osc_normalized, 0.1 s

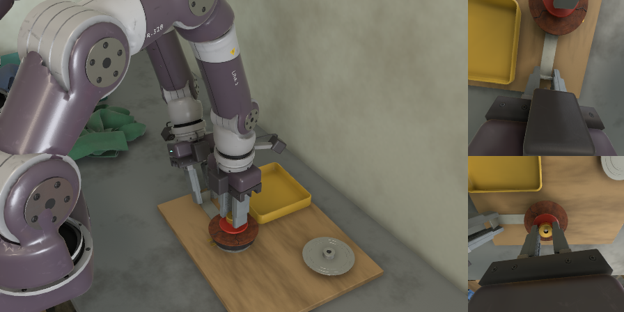R 422 -46 78, 0 0 -100, 15 -99 0, 27. L 426 76 35, -2 -47 -88, -100 2 1, 26. Base. Camera 17 -720 786, 42 69 -59, 86 -51 1

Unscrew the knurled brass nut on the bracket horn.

[0.000, -0.002, 0.000, 0.000, 0.000, -0.292, 0.11, 0.000, 0.000, 0.000, 0.000, 0.000, 0.000, 0.99, 0.000, 0.000, 0.000]
